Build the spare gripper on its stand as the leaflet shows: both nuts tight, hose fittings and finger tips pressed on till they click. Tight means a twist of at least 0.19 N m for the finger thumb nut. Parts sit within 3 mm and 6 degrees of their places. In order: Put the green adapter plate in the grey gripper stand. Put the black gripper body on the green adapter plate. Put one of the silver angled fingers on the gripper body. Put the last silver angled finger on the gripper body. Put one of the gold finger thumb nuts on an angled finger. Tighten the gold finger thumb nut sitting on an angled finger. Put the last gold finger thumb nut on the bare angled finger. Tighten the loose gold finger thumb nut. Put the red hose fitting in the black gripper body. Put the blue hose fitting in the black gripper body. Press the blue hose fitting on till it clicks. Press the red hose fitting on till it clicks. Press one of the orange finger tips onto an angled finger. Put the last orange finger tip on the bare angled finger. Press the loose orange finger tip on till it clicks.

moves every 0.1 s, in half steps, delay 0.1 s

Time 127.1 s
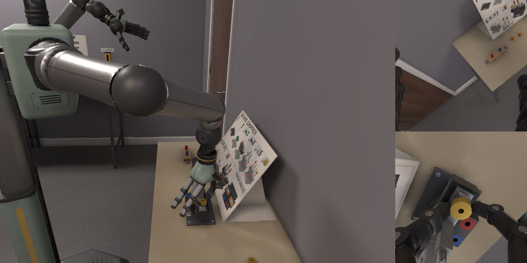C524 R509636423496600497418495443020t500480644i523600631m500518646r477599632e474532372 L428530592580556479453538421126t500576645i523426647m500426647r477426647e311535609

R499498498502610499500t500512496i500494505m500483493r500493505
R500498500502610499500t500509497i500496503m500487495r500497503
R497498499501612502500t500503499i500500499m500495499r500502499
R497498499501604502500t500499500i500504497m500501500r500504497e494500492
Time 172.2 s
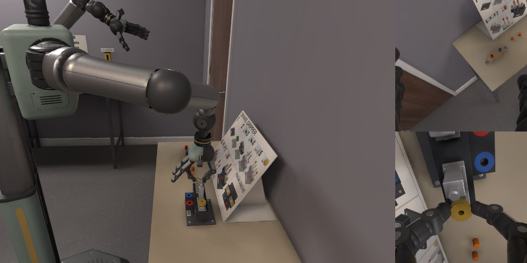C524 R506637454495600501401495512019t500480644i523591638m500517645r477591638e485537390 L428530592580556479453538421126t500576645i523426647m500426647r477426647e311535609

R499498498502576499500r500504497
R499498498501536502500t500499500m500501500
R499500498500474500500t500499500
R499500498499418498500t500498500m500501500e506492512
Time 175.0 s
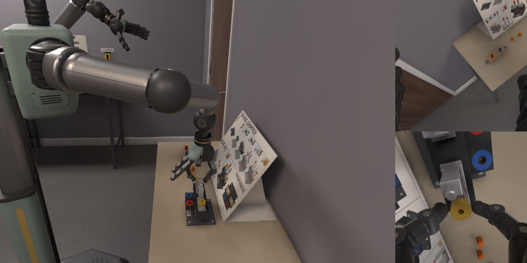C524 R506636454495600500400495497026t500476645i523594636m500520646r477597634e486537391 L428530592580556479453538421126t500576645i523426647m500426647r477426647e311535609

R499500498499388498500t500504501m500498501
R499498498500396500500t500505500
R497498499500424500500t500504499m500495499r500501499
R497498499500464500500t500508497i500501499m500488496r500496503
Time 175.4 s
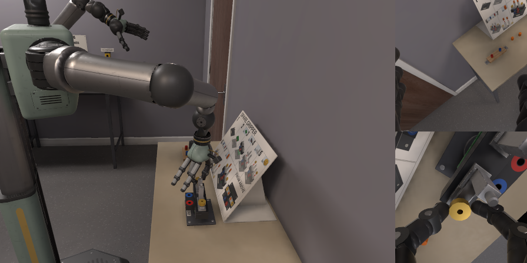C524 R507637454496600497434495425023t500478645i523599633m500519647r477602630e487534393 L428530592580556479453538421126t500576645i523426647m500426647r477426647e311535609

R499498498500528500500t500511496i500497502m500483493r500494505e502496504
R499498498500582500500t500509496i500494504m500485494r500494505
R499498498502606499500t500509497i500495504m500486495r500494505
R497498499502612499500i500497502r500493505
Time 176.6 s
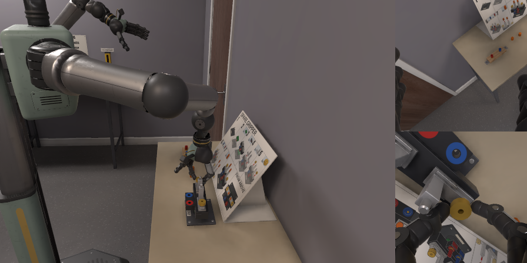C524 R506636454497600503422495562023t500478645i523590639m500519647r477593637e484539388 L428530592580556479453538421126t500576645i523426647m500426647r477426647e311535609

R497500499498394501500m500502500
R497500499500390500500t500498500i500502498m500503500r500502499
R497500499499390498500i500506496r500505496
R499498498499396498500i500509494r500506495e506486515
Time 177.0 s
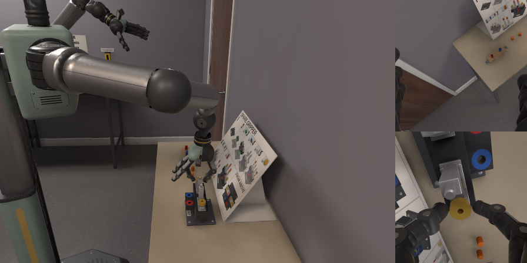C524 R506637454495600500400495497028t500476645i523589640m500521647r477595636e486537391 L428530592580556479453538421126t500576645i523426647m500426647r477426647e311535609

R499498498500436500500i500508494
R499498498500478500500i500505496r500503498
Ri500507494
Rr500504496
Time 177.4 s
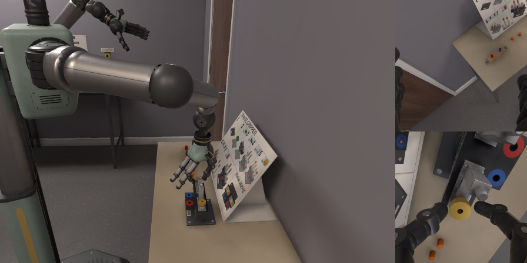C524 R506636454495600498414495450029t500476645i523596635m500523646r477597634e487535393 L428530592580556479453538421126t500576645i523426647m500426647r477426647e311535609

R499498498500492500500t500501500i500505496m500499500r500504496
R497500499502454499500t500505500m500495500
R497500499502420499500
R499498498500428500500t500501500m500498500
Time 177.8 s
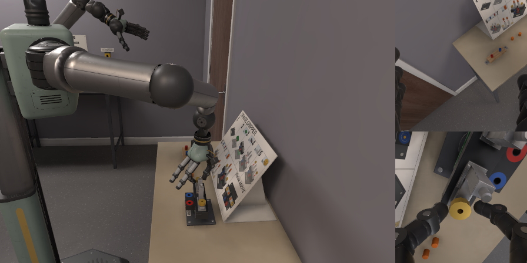C524 R506637454496600498422495437027t500477645i523603629m500521646r477601630e487535393 L428530592580556479453538421126t500576645i523426647m500426647r477426647e311535609

R499498498500462500500t500504499i500499501m500494498r500498502
R497500499500526500500t500509497i500496503m500487495r500495504
R497500499500582500500t500510496i500493506m500485494r500494505e499502498
R499498498502606499500t500510496i500494505r500494505
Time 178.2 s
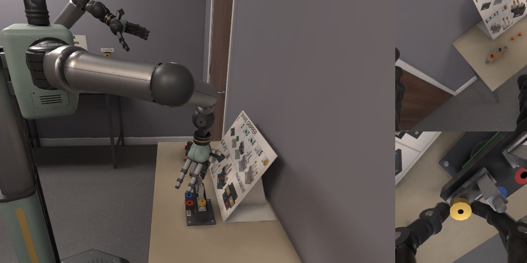C524 R506637454496600497439495421021t500479645i523601631m500518646r477600631e487535393 L428530592580556479453538421126t500576645i523426647m500426647r477426647e311535609

R499498498502612499500t500511496i500494505m500484494r500494505
R499498498500610500500t500510496i500493505r500493505
R499498498501612502500t500509497i500496503m500487495r500496503
R497498499501610502500t500503499i500501499m500496499r500501499e495508489
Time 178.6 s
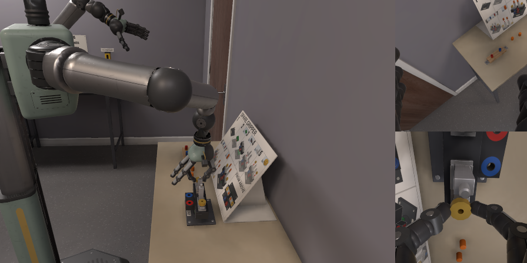C524 R506637454496600500400496491019t500480644i523593637m500517646r477593637e486537391 L428530592580556479453538421126t500576645i523426647m500426647r477426647e311535609

R497498499500606500500t500499500i500505497m500501500r500504497
R499498498500576500500r500504497
R499498498500538500500t500499500m500501500
R497498499500472500500t500499500m500501500
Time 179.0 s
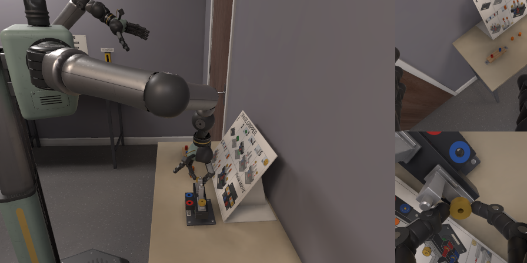C524 R507637454497600503420496560022t500479644i523594636m500519646r477594636e485539389 L428530592580556479453538421126t500576645i523426647m500426647r477426647e311535609

R497498499500416500500t500498500m500501500
R499498498500394500500e507486514
R499500498500390500500i500500501
R499500498499388498500i500502499m500501500r500502499
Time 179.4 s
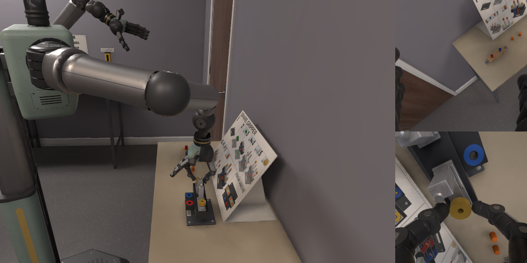C524 R506637454496600501402495518025t500477644i523596635m500520646r477595635e485537390 L428530592580556479453538421126t500576645i523426647m500426647r477426647e311535609

R497500499499388498500t500501500i500507494m500499500r500507494
R497498499500390500500t500504500m500497500e508486516
R499498498500396500500t500503499i500504496m500496499r500503497
R499498498499424498500t500500501i500502498m500500501r500504497
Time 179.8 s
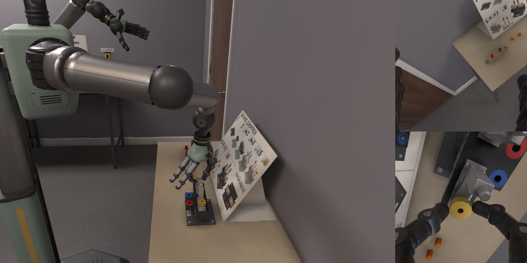C524 R506637454496600498421495439024t500478644i523601631m500519646r477599632e487535393 L428530592580556479453538421126t500576645i523426647m500426647r477426647e311535609

R497498499500464500500t500502500i500500499m500496499
R497498499500528500500t500507498i500496504m500489496r500501499
R499498498500582500500t500512496i500494505m500481493r500495504
R499500498502606499500t500512496i500494505m500482493r500494505e495506489
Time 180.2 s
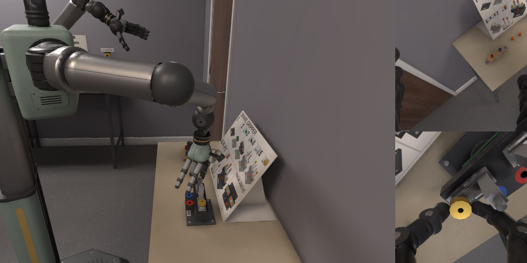C524 R506637454497600497438495421021t500479645i523601630m500518646r477601630e487534394 L428530592580556479453538421126t500576645i523426647m500426647r477426647e311536609

R499498498502610499500t500512496i500492506m500482493r500494505
R499498498501612502500i500495504r500494505
R499498498501610502500t500509497i500499501m500487495r500496503
R499498498500610500500t500503499i500503498m500495499r500500499
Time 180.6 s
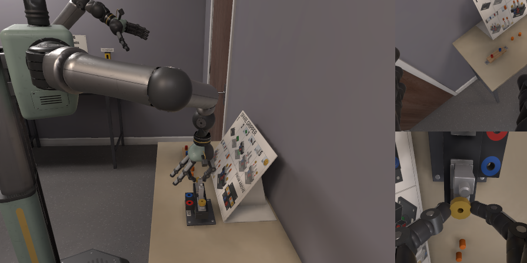C524 R506637454495600500401496491019t500480644i523590640m500517646r477595636e486536391 L428530592580556479453538421126t500576645i523426647m500426647r477426647e311535609

R499498498502604499500t500499500i500504497m500501500r500503497e495506489
R497498499503576501500r500504497
R497498499501538502500t500499500r500506496
R499500498500474500500t500499500m500500499r500503498
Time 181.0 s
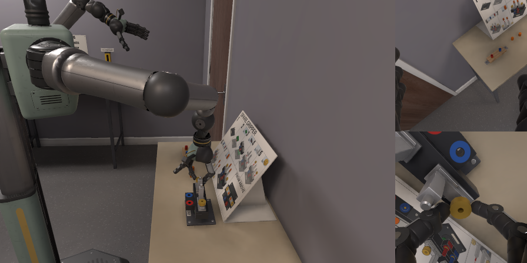C524 R506637455497600503420496559022t500479645i523591638m500519646r477591638e484538388 L428530592580556479453538421126t500576645i523426647m500426647r477426647e311535609

R499500498499418498500t500498500m500502500r500504497
R497498499499394498500m500502500
R497498499499388498500e508488516
R498498496500388500500i500506496m500502500r500503498
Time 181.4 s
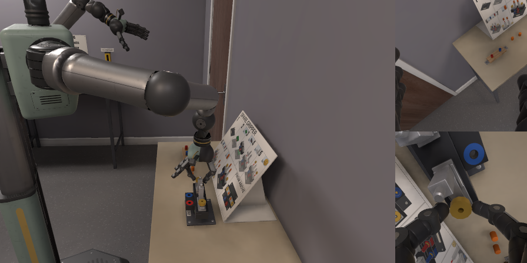C524 R506637455496600502402496518025t500477645i523591639m500520646r477596635e485538390 L428530592580556479453538421126t500576645i523426647m500426647r477426647e311535609

R499498498498390501500t500502500i500512490m500500501r500506494
R497500499499390498500e509486518
R499498498499396498500t500504499i500506495m500495499r500504496
R499498498499422498500t500501500i500503497m500499500r500504496
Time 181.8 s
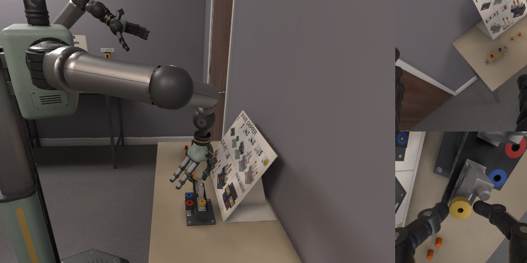C524 R506637454496600498421495439026t500477645i523600632m500521647r477598633e487535393 L428530592580556479453538421126t500576645i523426647m500426647r477426647e311535609

R497498499500464500500t500501500i500501499m500498500
R497500499500526500500t500505498i500498501m500491497r500503497
R499500498500582500500t500511497i500497503m500484494r500499500
R499500498503606501500t500512496i500495504m500481493r500497503
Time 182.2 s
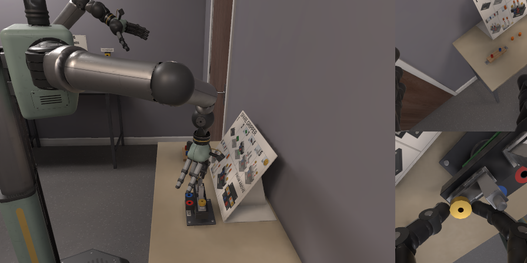C524 R506637455497600497439495421022t500479644i523600632m500518646r477598634e487534394 L428530592580556479453538421126t500576645i523426647m500426647r477426647e311535609

R498498496503612501500i500494504m500483493r500496503e496508488
R498498496500612500500t500512496i500494504m500482493r500497502
R498498496500610500500t500509497m500487495
R498498496501610502500t500503499i500502499m500495499r500501499
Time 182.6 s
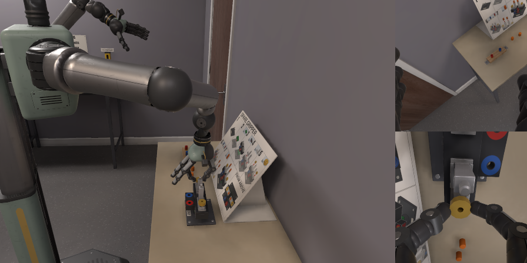C524 R506637455496600500401496491019t500480644i523592637m500517646r477592638e486536391 L428530592580556479453538421126t500576645i523426647m500426647r477426647e311536609

R498498496501604502500t500499500i500504498m500501500r500503498
R498498496500578500500e498500496
R497498499500538500500t500499500
R500498500502474499500t500499500m500501500
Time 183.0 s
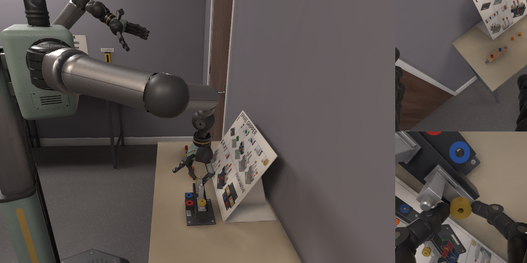C524 R506637454497600503420496559022t500479644i523595636m500519646r477594636e484538388 L428530592580556479453538421126t500576645i523426647m500426647r477426647e311535609

R500500500500418500500t500498500m500502500
R499500498499392498500t500498500
R497500499499388498500
R497498499500390500500i500504497m500502500r500503497e509484518
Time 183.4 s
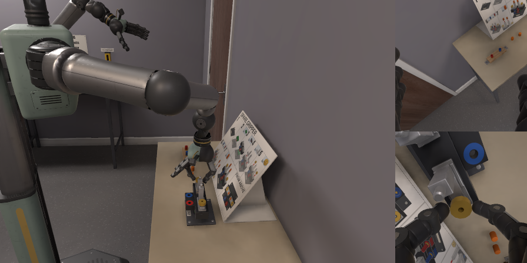C524 R506637454496600501402496518026t500477645i523593637m500520646r477594636e485537390 L428530592580556479453538421126t500576645i523426647m500426647r477426647e311535609

R499496498500398500500i500507494r500505495
R499498498499434498500t500499500i500507494r500507494
Ri500506494
Ri500506494m500501500r500504497
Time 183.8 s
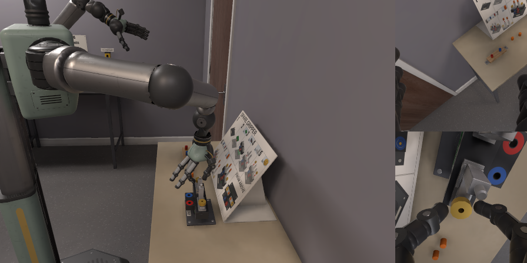C524 R506637454496600499413496451028t500476645i523597634m500522646r477598632e486535392 L428530592580556479453538421126t500576645i523426647m500426647r477426647e311535609

R499498498500500500500i500503498
hold
Ri500504496
R497500499500494500500t500501500m500499500
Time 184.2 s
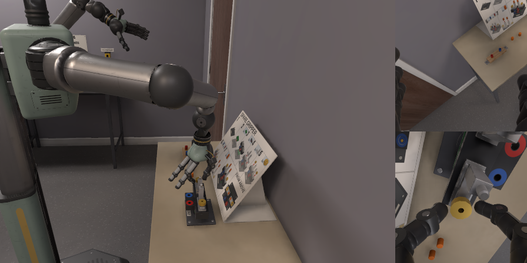C524 R506637454496600498414496449030t500476645i523599632m500523646r477603629e487535393 L428530592580556479453538421126t500576645i523426647m500426647r477426647e311535609

R497500499500454500500t500504500m500496500
R498500496500418500500
R498498496500426500500t500504500m500496500
R499498498500464500500i500500501m500496499
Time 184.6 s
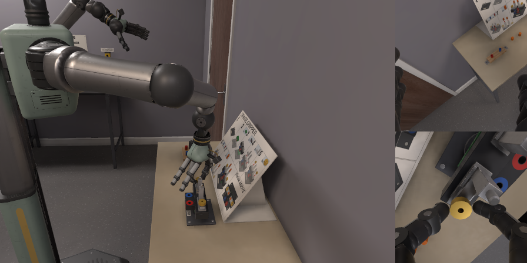C524 R506637454496600497434495425025t500478645i523602629m500520646r477603629e487534393 L428530592580556479453538421126t500576645i523426647m500426647r477426647e311535609

R497498499500526500500t500506498i500497503m500490497r500497502
R497500499500582500500t500511496i500494505m500483493r500494505
R499500498500606500500t500511495i500494505m500483493r500494505e497506495
R499498498503612501500t500513496i500494505m500483494r500494505
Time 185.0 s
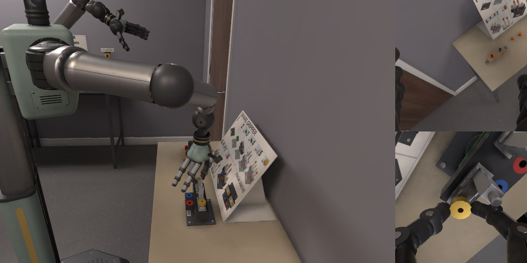C524 R506637454496600497425495434019t500480644i523600632m500517646r477599632e487535393 L428530592580556479453538421126t500576645i523426647m500426647r477426647e311535609

R499498498503612501500t500512496i500494505m500483494r500494505
R498498496501612502500t500509497i500496503m500487495r500496503
R496498497500610500500t500503499i500500499m500495498r500501499
R497498499500604500500t500499500i500504497m500500499r500504497e495506491
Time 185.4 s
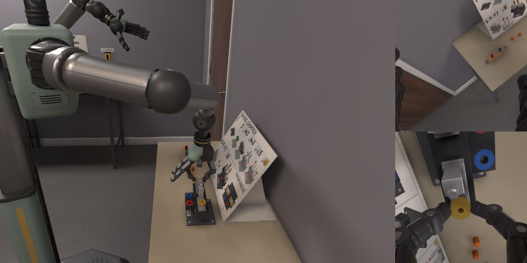C524 R506637454495600502401495512019t500480644i523593637m500517646r477593637e485537390 L428530592580556479453538421126t500576645i523426647m500426647r477426647e311535609

R497498499501576502500m500501500r500504497
R499498498500536500500t500499500r500504497
R499498498500474500500m500501500r500502498
R499500498500418500500t500498500i500501499m500501500
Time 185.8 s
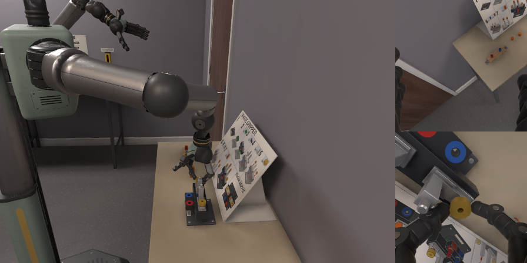C524 R506637454497600503422496563023t500478645i523597634m500519646r477595635e484539388 L428530592580556479453538421126t500576645i523426647m500426647r477426647e311535609

R499500498499394498500
R497498499499388498500i500502498e509486518
R497498499500390500500t500500499
R499498498500390500500t500501500i500506494r500506495
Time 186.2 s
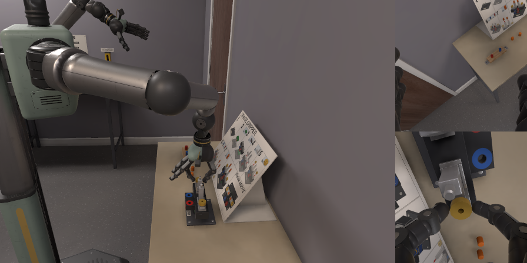C524 R506637454496600501400496497025t500477645i523596635m500520646r477596634e486537390 L428530592580556479453538421126t500576645i523426647m500426647r477426647e311535609

R499500498499390498500
R499498498499394498500t500502500i500506495m500495499r500504497e508484516
R499498498500424500500t500500501m500500501r500502498
R497498499500464500500m500498501
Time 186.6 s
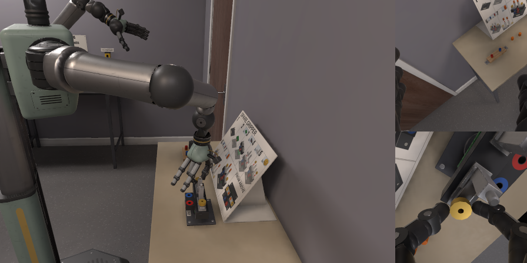C524 R506637454496600497434495425024t500478644i523598633m500519646r477602630e487534393 L428530592580556479453538421126t500576645i523426647m500426647r477426647e311535609

R497498499500526500500t500504499m500495498r500499501
R499498498500582500500t500510497i500497502m500485495r500498502
R499500498502606499500t500514495i500493505m500481492r500496504
R499500498502610499500i500494505r500493506
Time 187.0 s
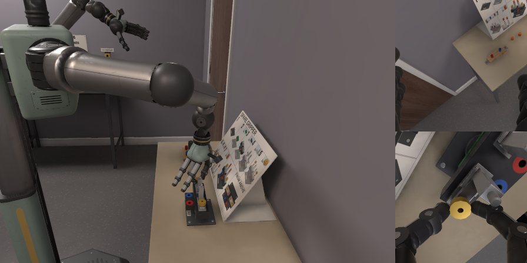C524 R506637454496600497425495435021t500479645i523601631m500517646r477600632e487535393 L428530592580556479453538421126t500576645i523426647m500426647r477426647e311535609

R499498498501610502500i500494505m500482493r500493505e495508489
R499498498501612502500t500509497i500496503m500486495r500496503
R497498499500610500500t500503499i500499500m500495498r500502499
R497498499500606500500t500499500i500503497m500501500r500504497
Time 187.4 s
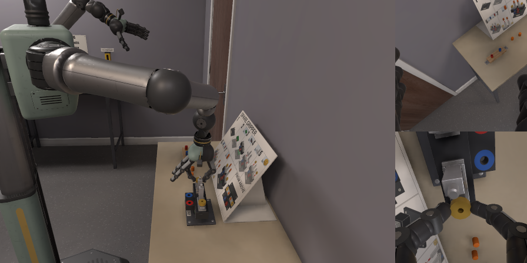C524 R506637454495600501401495511019t500480644i523593637m500517646r477592638e485537390 L428530592580556479453538421126t500576645i523426647m500426647r477426647e311535609

R497498499503576501500e496502493
R499498498502538499500m500501500
R499498498500474500500t500499500m500501500
R497500499500418500500t500498500m500502500
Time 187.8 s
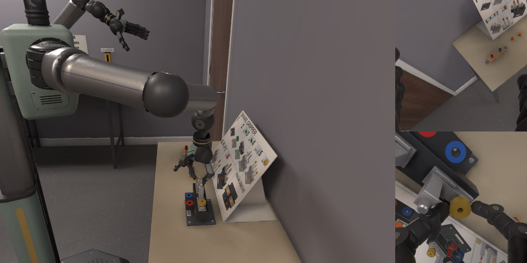C524 R506637454497600504422496563023t500478645i523596634m500519646r477594637e484538388 L428530592580556479453538421126t500576645i523426647m500426647r477426647e311535609

R497500499500394500500t500498500
R497498499499390498500
R499498498499390498500e509484518
R499498498499388498500t500501500i500506495m500499500r500509492
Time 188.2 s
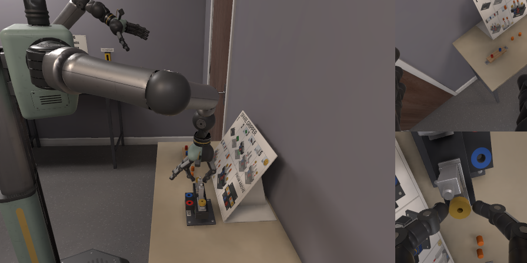C524 R506637455495600501400495497027t500476645i523596634m500521646r477593637e485537390 L428530592580556479453538421126t500576645i523426647m500426647r477426647e311535609

R499498498499388498500t500504500m500497500
R496500497497396499500t500503499i500504497m500495499r500508493
R499500498500424500500t500501500i500502498m500499500
R499498498500464500500t500501500m500499500
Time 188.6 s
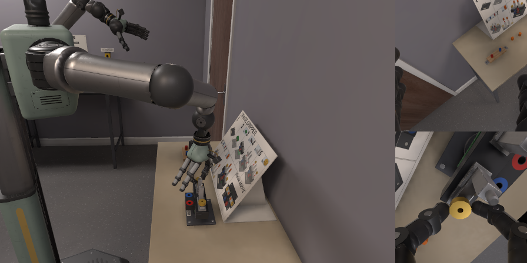C524 R506637454496600497434495425023t500478645i523602630m500519646r477598634e487535393 L428530592580556479453538421126t500576645i523426647m500426647r477426647e311535609

R499498498500526500500t500506499i500498502m500492498r500503498e502496504
R497498499500582500500t500511497i500497503m500484494r500499501
R499498498502606499500t500512496i500494505m500482493r500495504
R498500496502612499500i500494505r500493506
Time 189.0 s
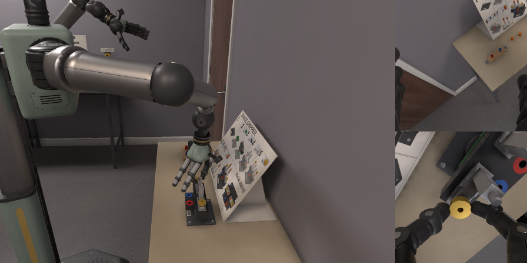C524 R506637455496600497425495434020t500479645i523601631m500517646r477600632e487534393 L428530592580556479453538421126t500576645i523426647m500426647r477426647e311535609

R498498496501612502500t500513496i500494505m500482493r500493505
R498498496501612502500t500510497i500496503m500487495r500496503e494508488
R497500499501610502500t500503499i500501499m500496499r500502498
R497498499500606500500t500499500i500504497m500501500r500506496
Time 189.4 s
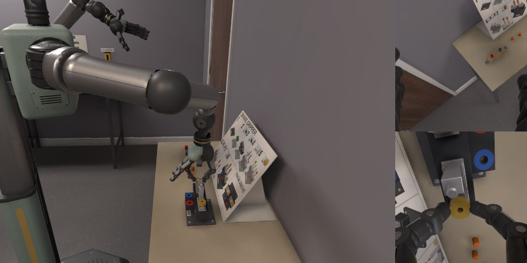C524 R506637455496600501401495511019t500480645i523594636m500516646r477590639e485537390 L428530592580556479453538421126t500576645i523426647m500426647r477426647e311535609

R496498497500576500500i500504497
R498500496502536499500t500499500m500501500r500506496
R499498498500472500500m500501500
R498498501500418500500t500497500m500502500e507490514
